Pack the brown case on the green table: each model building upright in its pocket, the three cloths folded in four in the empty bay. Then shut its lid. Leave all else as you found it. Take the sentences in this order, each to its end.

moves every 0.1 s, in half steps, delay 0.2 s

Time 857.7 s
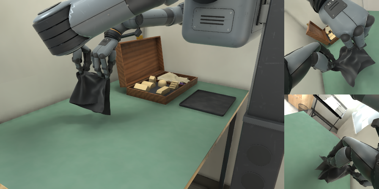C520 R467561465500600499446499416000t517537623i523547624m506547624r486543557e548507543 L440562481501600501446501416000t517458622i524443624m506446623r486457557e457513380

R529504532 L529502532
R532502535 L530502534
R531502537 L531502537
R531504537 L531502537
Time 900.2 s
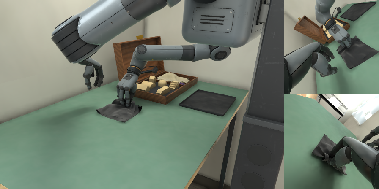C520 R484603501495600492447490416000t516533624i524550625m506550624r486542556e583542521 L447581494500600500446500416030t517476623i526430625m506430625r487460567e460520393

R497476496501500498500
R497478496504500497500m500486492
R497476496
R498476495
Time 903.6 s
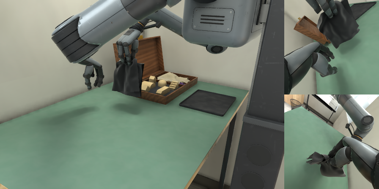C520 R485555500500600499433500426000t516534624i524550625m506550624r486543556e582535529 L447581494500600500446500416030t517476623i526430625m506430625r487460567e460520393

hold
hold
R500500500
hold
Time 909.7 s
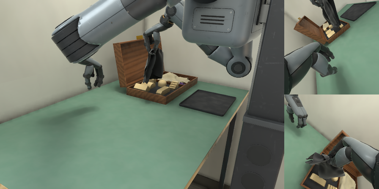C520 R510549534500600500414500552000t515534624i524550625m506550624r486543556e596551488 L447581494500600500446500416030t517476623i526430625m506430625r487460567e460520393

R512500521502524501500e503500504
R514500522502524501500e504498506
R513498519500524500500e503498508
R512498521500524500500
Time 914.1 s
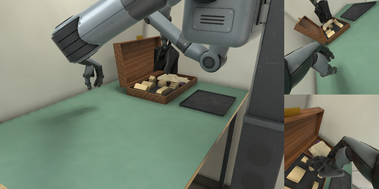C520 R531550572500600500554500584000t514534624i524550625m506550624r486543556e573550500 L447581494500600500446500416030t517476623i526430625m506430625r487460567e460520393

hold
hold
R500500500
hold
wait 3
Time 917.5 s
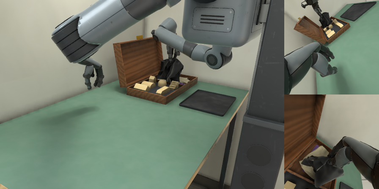C520 R543573600501600501553499585000t514534624i524550625m506550624r486543556e580548508 L447581494500600500446500416030t517476623i526430625m506430625r487460567e460520393

R517524526505500498500
R517526526506500496500
R516526523506500496500
R515528520506500496500
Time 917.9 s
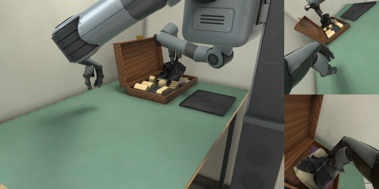C520 R547578606502600505553495585000t514534624i524550625m506550624r486543556e582548509 L447581494500600500446500416030t517476623i526430625m506430625r487460567e460520393

R513528519507500494500
R510524516509500495500
R509520513508500497500
R508518511505500498500
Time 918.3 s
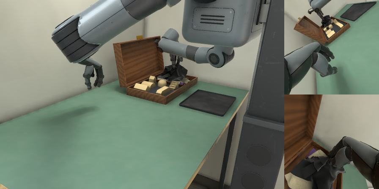C520 R550585611506599509553489584000t514534624i524550625m506550624r486543556e583547510 L447581494500600500446500416030t517476623i526430625m506430625r487460567e460520393

R506516510504500497500
R503512508504500497500
R504508506
R501504503503500499500
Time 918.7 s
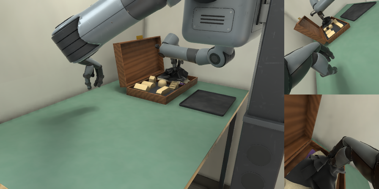C520 R552589614508599513553484584000t514534624i524550625m506550624r486543556e584547511 L447581494500600500446500416030t517476623i526430625m506430625r487460567e460520393

hold
hold
hold
R499494497499500502500
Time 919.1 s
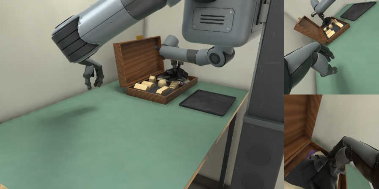C520 R552590615509598515552482583000t514534624i524550625m506550624r486543556e584547511 L447581494500600500446500416030t517476623i526430625m506430625r487460567e460520393

R497490492
R494484489496500503500
R492478485495500502500
R490472480494500504500
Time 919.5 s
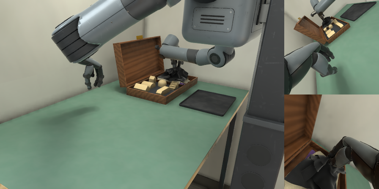C520 R552589614509599515553483583000t514534624i524550625m506550624r486543556e584547511 L447581494500600500446500416030t517476623i526430625m506430625r487460567e460520393

R487468476494500504500e503502495
R488466474494500504500
R488468474492500503500
R486472473492500503500
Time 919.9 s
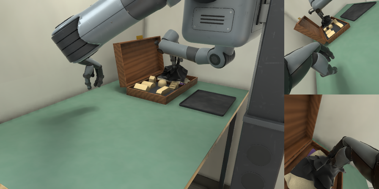C520 R550583610506599511553488584000t514534624i524550625m506550624r486543556e584547509 L447581494500600500446500416030t517476623i526430625m506430625r487460567e460520393

R483472474495500502500
R481472474496500503500
R482472472496500503500
R482472472495500502500
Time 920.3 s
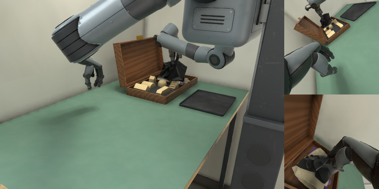C520 R547577604504600506553493584000t514534624i524550625m506550624r486543556e582548508 L447581494500600500446500416030t517476623i526430625m506430625r487460567e460520393

R482474472494500504500
R482474472494500504500
R481476471495500502500
R480478468
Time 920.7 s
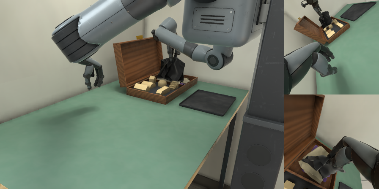C520 R543571598501600503553497585000t514534624i524550625m506550624r486543556e580549506 L447581494500600500446500416030t517476623i526430625m506430625r487460567e460520393

R480482468497500501500
R483488470
R483492474
R487496481
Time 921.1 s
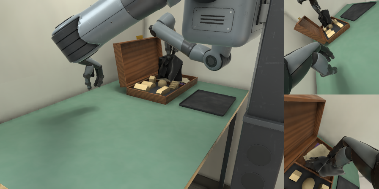C520 R538566591500600500553500585000t514534624i524550625m506550624r486543556e578549504 L447581494500600500446500416030t517476623i526430625m506430625r487460567e460520393

R491498487e503502499
R497498492
hold
hold
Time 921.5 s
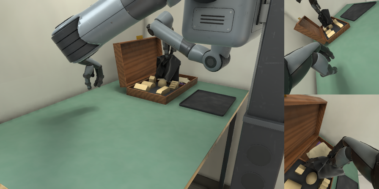C520 R535565586499600500553500585000t514534624i524550625m506550624r486543556e577550502 L447581494500600500446500416030t517476623i526430625m506430625r487460567e460520393

hold
hold
R500500500
hold
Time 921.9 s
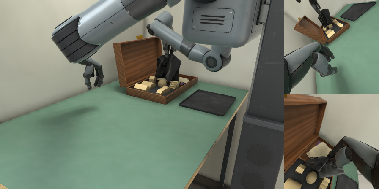C520 R535565586500600500553501585000t514534624i524550625m506550624r486543556e577550502 L447581494500600500446500416030t517476623i526430625m506430625r487460567e460520393

hold
hold
hold
hold
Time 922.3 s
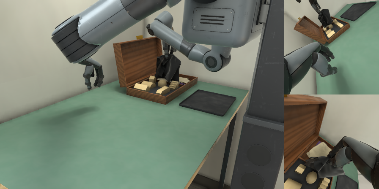C520 R535565586499600500553501585000t514534624i524550625m506550624r486543556e577550502 L447581494500600500446500416030t517476623i526430625m506430625r487460567e460520393

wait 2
R502504501
R501508503
R502514505
R504518506
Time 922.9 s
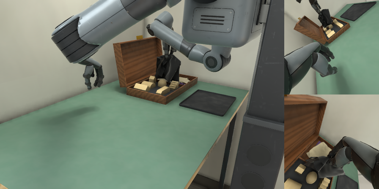C520 R536565586500600500553501585000t514534624i524550625m506550624r486543556e577550502 L447581494500600500446500416030t517476623i526430625m506430625r487460567e460520393

R506522510501500498500
R507522512
R510520516503500499500
R512520521
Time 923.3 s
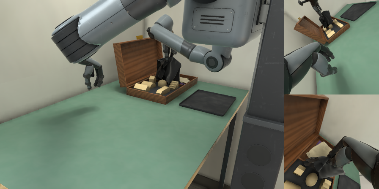C520 R536570588500600500553500585000t514534624i524550625m506550624r486543556e578550502 L447581494500600500446500416030t517476623i526430625m506430625r487460567e460520393

R516520523503500499500
R518518524504500497500
R516518523505500498500
R516518523505502498500
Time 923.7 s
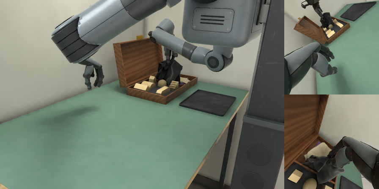C520 R539574593501600502553498585000t514534624i524550625m506550624r486543556e579550503 L447581494500600500446500416030t517476623i526430625m506430625r487460567e460520393

R516520523
R514520522505500498500
R514522522506500496500
R515522520
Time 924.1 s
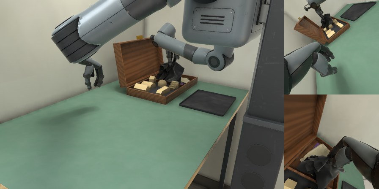C520 R543578598503600504554495584000t514534624i524550625m506550624r486543556e581550504 L447581494500600500446500416030t517476623i526430625m506430625r487460567e460520393

R513520519505500498500
R513522519505500498500
R513524519506500496500
R511524519506500496500
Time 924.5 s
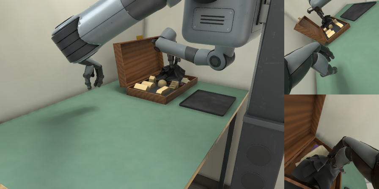C520 R546583603505600508553490584000t514534624i524550625m506550624r486543556e582549505 L447581494500600500446500416030t517476623i526430625m506430625r487460567e460520393

R512526517506500496500
R510528516506500496500
R509526513505500498500
R507524512505500498500
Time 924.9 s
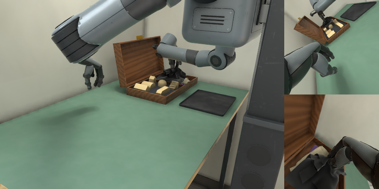C520 R548589607508599512553485583000t514534624i524550625m506550624r486543556e583549507 L447581494500600500446500416030t517476623i526430625m506430625r487460567e460520393

R508522511
R506518507
R503514504
R501510503
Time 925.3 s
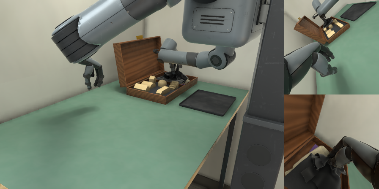C520 R550594610510598515553482583000t514534624i524550625m506550624r486543556e584548508 L447581494500600500446500416030t517476623i526430625m506430625r487460567e460520393

hold
hold
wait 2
Rt506531487i499486494m500489493r500500501
Rt504514495i500501499m500502498r500499504
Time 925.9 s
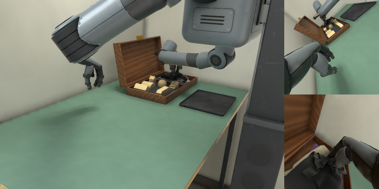C520 R550596610509598515553482583000t514534624i524550625m506550624r486543556e583548508 L447581494500600500446500416030t517476623i526430625m506430625r487460567e460520393

Rt503493499i502517500m500515500r500497507
Rt503486500i502522500m500521501r500499506
Rt502482500i502521499m500521500r500500506
Rt500489501i501511500m500511501r500500504
Rt500496500m500503500
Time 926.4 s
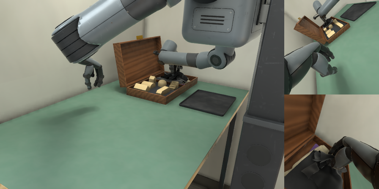C520 R550596610509598515553482583024t517527623i525567625m506567624r487541563e583548508 L447581494500600500446500416030t517476623i526430625m506430625r487460567e460520393

hold
Rt500501500i500499500
hold
hold
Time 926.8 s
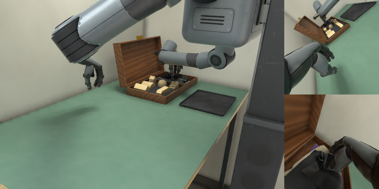C520 R550596610509598515553482583037t517520624i526573625m506574624r487540566e583548508 L447581494500600500446500416030t517476623i526430625m506430625r487460567e460520393

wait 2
R505500504
R506500510
R509498513e507494512
R511498519
R516496523
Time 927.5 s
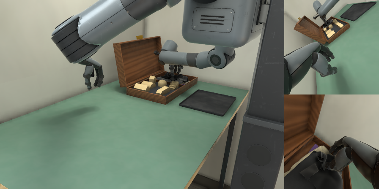C520 R551596611509598515553482583036t517520624i526573625m506573624r487540566e584548509 L447581494500600500446500416030t517476623i526430625m506430625r487460567e460520393

R519494526
R519492529
R519490531500498500500
R518486528
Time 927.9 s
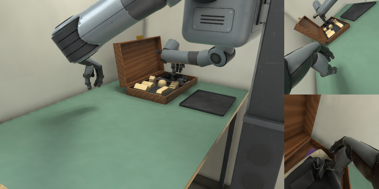C520 R555595617509598515553482583036t517520624i526573625m506573624r487540566e585546512 L447581494500600500446500416030t517476623i526430625m506430625r487460567e460520393

R517482521497500501500
R510474511496500503500
R505466503496500505500
R506464496494500504500
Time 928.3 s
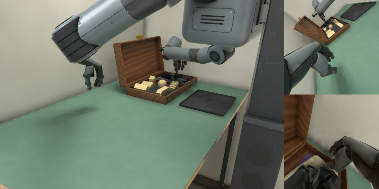C520 R558592622509599513552484584036t517520624i526573625m506573624r487540566e585544516 L447581494500600500446500416030t517476623i526430625m506430625r487460567e460520393

R504464491492500503500
R503470484494500504500
R503476475494500504500
R505480471494500504500
